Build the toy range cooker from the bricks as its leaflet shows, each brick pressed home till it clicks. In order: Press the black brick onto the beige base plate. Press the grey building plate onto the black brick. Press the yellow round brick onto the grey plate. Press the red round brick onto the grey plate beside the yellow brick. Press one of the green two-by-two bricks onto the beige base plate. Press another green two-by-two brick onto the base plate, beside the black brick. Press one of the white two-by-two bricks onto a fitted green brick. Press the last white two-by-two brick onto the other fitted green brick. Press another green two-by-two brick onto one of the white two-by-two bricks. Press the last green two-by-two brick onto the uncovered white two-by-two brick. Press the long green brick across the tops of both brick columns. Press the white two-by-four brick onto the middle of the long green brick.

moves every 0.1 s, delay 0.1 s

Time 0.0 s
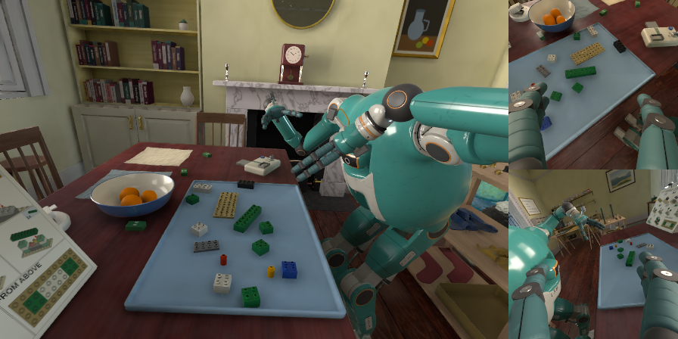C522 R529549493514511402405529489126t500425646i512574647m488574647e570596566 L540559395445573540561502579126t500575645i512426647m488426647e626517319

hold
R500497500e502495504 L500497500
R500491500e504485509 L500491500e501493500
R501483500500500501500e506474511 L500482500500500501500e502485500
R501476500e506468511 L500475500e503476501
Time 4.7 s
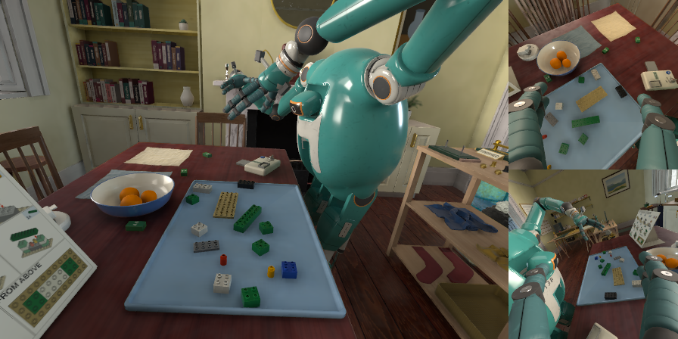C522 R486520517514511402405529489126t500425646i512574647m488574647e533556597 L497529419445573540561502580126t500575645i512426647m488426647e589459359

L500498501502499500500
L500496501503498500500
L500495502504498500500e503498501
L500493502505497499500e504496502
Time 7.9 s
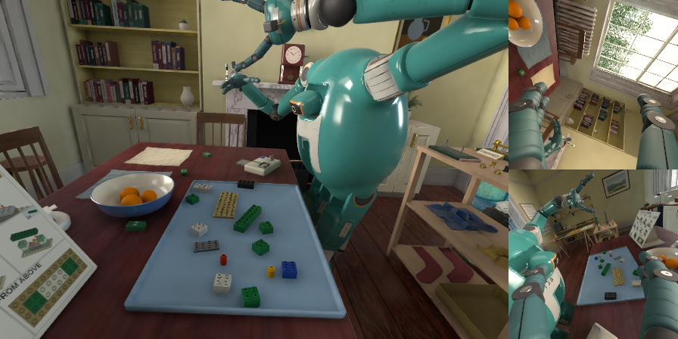C522 R486520517514511402405529489126t500425646i512574647m488574647e533556597 L486488412412524541464410475126t500575645i512426647m488426647e601476349

L487547522524495465500e453514491
L483555524520494464500e442515495
L482557522514492467500
L484553519510491472500
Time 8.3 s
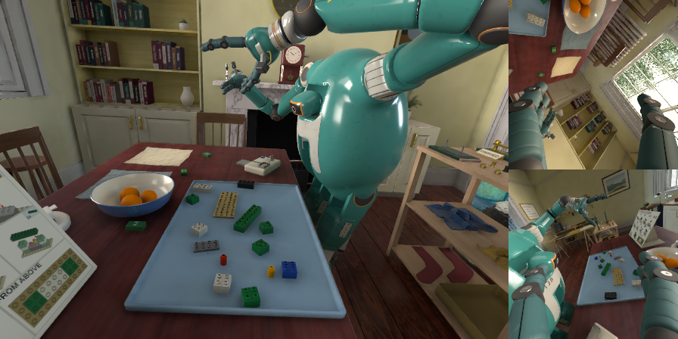C522 R486520517514511402405529489126t500425646i512574647m488574647e533556597 L481507420425549544434444450126t500575645i512426647m488426647e585480346

L487553519508490473500
L489552520507489475500
L492551522505488476500e452526513
L496549522503487477500e455528515
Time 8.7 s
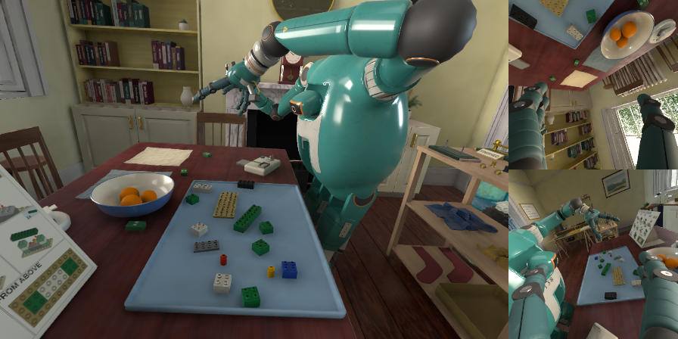C522 R486520517514511402405529489126t500425646i512574647m488574647e533556597 L476533430444572541428483432126t500575645i512426647m488426647e558492350

L499547523502487478500e458527518
L502545523500488479500e461526521
L505541523499488481500e465526523
L507539524498488483500e468525524
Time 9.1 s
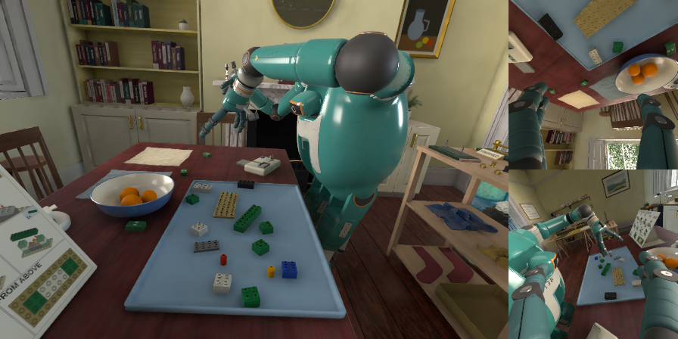C522 R486520517514511402405529489126t500425646i512574647m488574647e533556597 L477553440462587533440504420126t500575645i512426647m488426647e541504359

L509537524497488484500e471525525
L510533523496489485500e475524526
L511530521496490487500e478522526
L513528521495490488500e481521526
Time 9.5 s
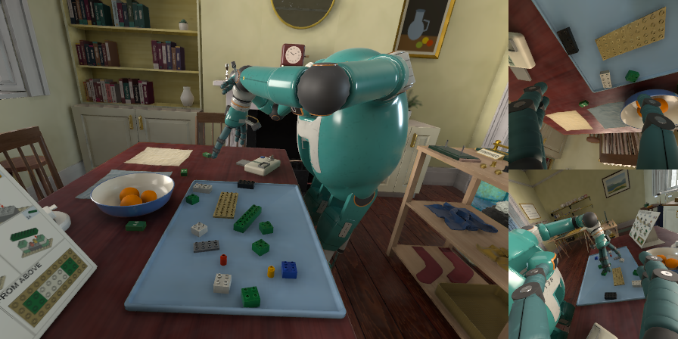C522 R486520517514511402405529489126t500425646i512574647m488574647e533556597 L481568449478595523457512411126t500575645i512426647m488426647e530514370

L514525520495490489500e483521526
L513520519495491491500e485518525
L513520517494492492500e487518524
L513517516494493493500e489516523
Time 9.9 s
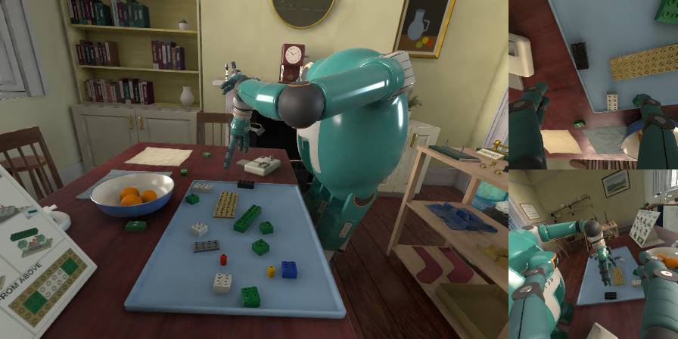C522 R486520517514511402405529489126t500425646i512574647m488574647e533556597 L488578457490599513471510405126t500575645i512426647m488426647e523522381

L512514515495493495500e492513521
L511513514496494495500e494512519
L510510512496495496500e495511518
L510509510496496497500e495510516
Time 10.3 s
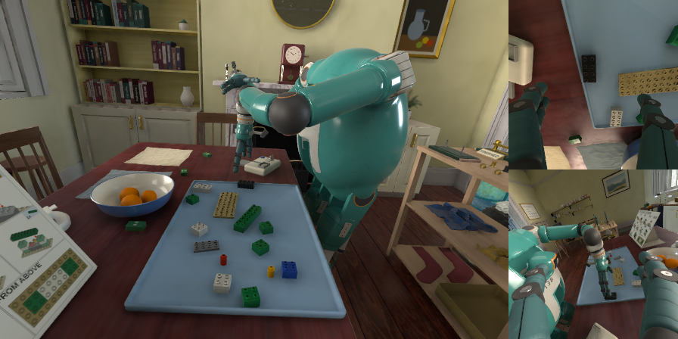C522 R486520517514511402405529489126t500425646i512574647m488574647e533556597 L493583463496600506480505402126t500575645i512426647m488426647e520528390

L508507509496496497500e496508514
L507505507497497498500e497506512
L505503506498498499500e498504508
L504503504498498499500e499504506
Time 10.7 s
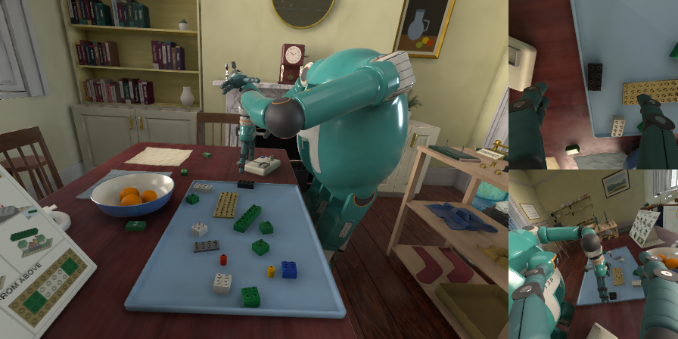C522 R486520517514511402405529489126t500425646i512574647m488574647e533556597 L496586466499600501485501401126t500575645i512426647m488426647e519531395

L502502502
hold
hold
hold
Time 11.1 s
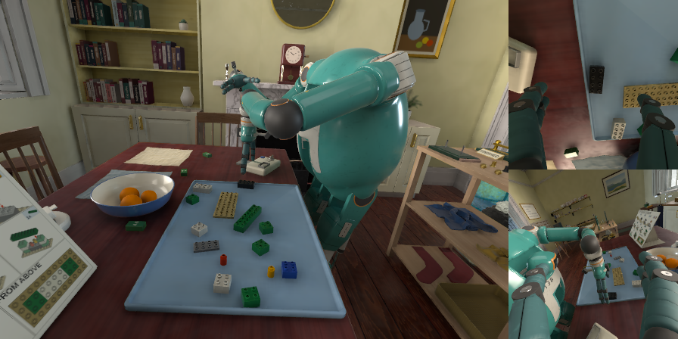C522 R486520517514511402405529489126t500425646i512574647m488574647e533556597 L496586467500600500486500401126t500575645i512426647m488426647e518531396

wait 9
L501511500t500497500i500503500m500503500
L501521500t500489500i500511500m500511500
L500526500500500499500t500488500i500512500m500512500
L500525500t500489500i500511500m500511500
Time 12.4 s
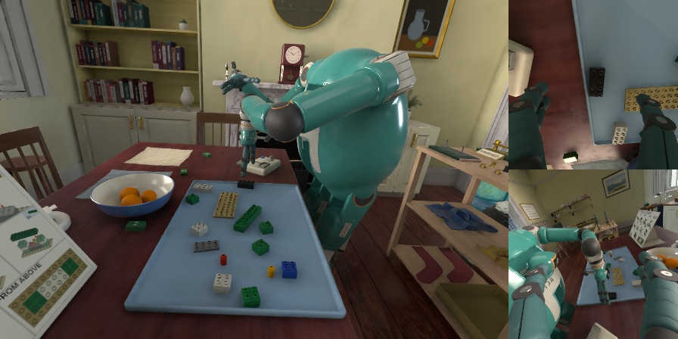C522 R486520517514511402405529489126t500425646i512574647m488574647e533556597 L496591467500600500486500401124t500572646i512430647m488430647e519533396

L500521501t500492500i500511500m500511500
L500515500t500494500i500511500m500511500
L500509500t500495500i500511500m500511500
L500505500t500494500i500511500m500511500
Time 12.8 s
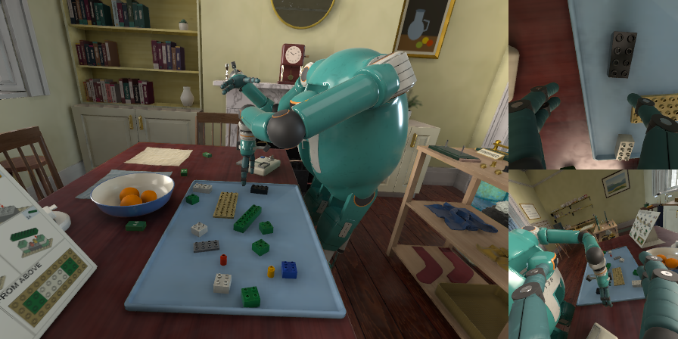C522 R486520517514511402405529489126t500425646i512574647m488574647e533556597 L496600467501600500486500401095t500558646i512446647m488446647e521538397

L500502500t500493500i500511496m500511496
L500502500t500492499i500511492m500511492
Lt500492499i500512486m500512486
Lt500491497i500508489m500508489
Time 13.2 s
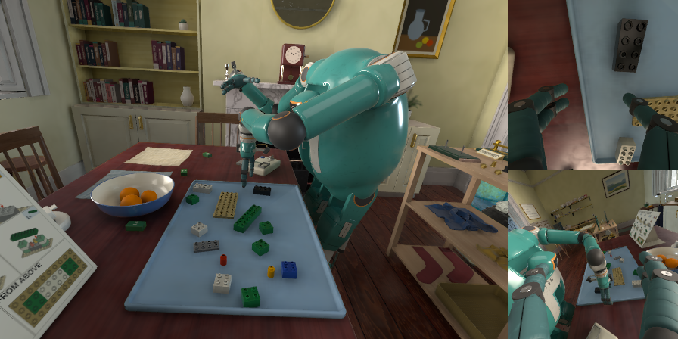C522 R486520517514511402405529489126t500425646i512574647m488574647e533556597 L496601467501600500486500401073t500550646i512460642m488460642e521539397

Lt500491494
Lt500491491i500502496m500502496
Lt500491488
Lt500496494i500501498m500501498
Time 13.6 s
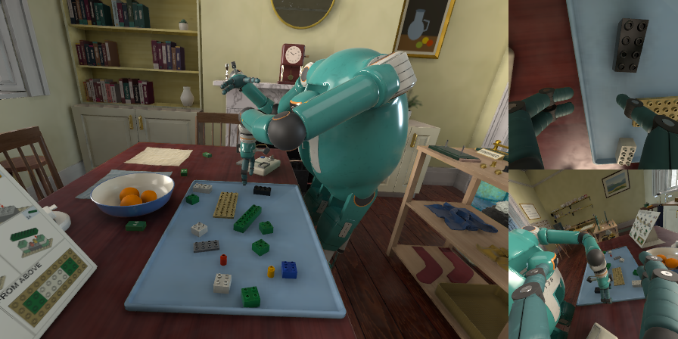C522 R486520517514511402405529489126t500425646i512574647m488574647e533556597 L496601467501600500486500401054t500539639i512467632m488467632e521539397

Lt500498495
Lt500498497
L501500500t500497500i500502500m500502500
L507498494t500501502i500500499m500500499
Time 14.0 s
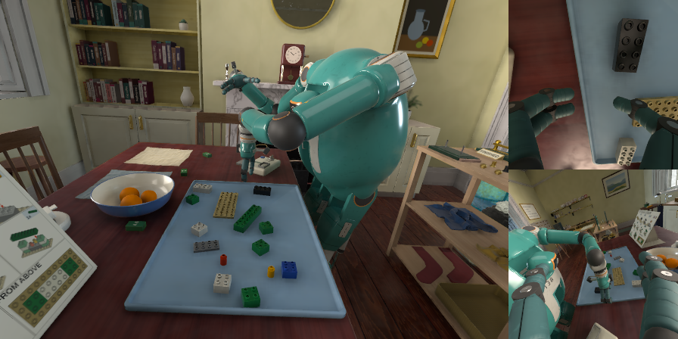C522 R486520517514511402405529489126t500425646i512574647m488574647e533556597 L496601467501600500486500401049t500535631i512468631m488468631e521539397

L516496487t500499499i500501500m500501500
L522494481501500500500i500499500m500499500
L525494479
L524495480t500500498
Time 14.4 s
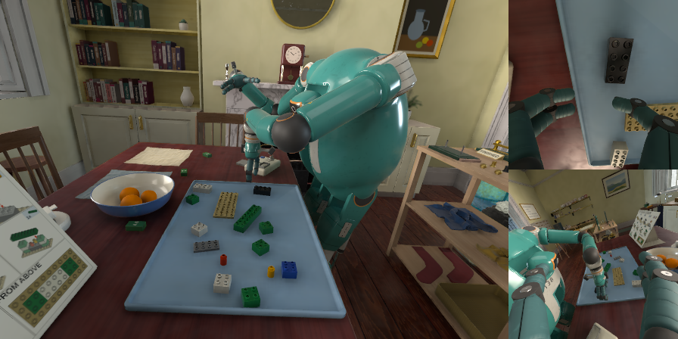C522 R486520517514511402405529489126t500425646i512574647m488574647e533556597 L504599461500600501486501401048t500533631i512468631m488468631e526538388

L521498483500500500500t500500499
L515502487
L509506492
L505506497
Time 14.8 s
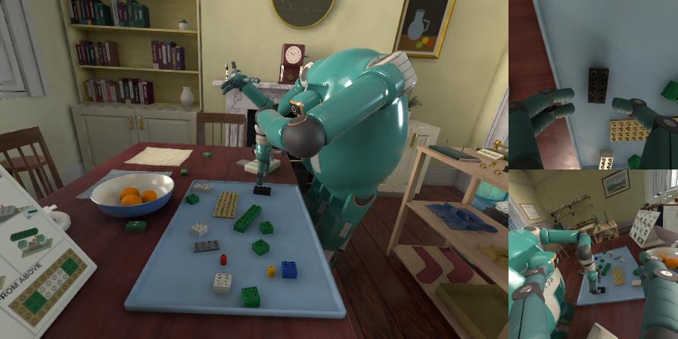C522 R486520517514511402405529489126t500425646i512574647m488574647e533556597 L511599454500600501486501401048t500533630i512468631m488468631e530539381

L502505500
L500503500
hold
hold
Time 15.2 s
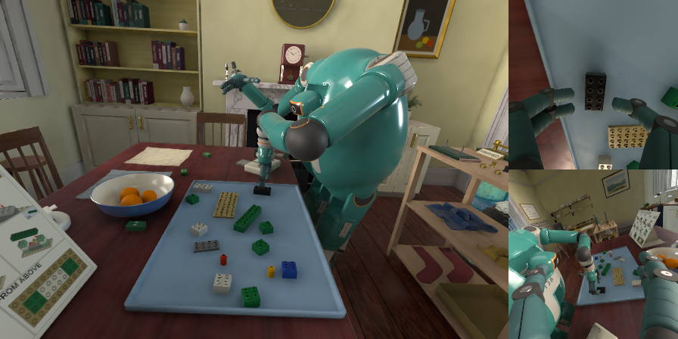C522 R486520517514511402405529489126t500425646i512574647m488574647e533556597 L512601454500600501486501401048t500533630i512468631m488468631e530540381

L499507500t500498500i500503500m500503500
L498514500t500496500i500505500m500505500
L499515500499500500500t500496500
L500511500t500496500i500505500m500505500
